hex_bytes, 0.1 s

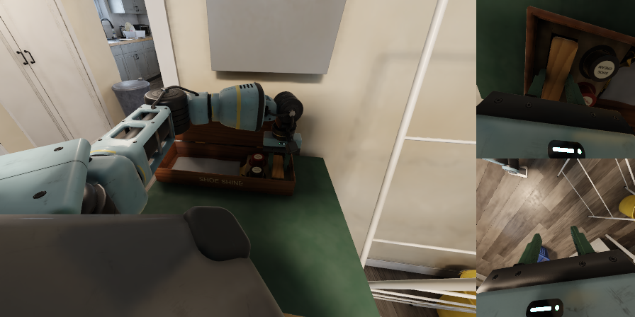R 366 295 -206, 0 100 0, 64 -1 77, 58. L 134 400 495, 0 100 0, -99 0 15, 37. Base. Head 61 36. Camera 445, 0 59 80, 100 0 0

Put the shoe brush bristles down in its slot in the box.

8008008008008008007958027FE811800800800FF1800800800800800
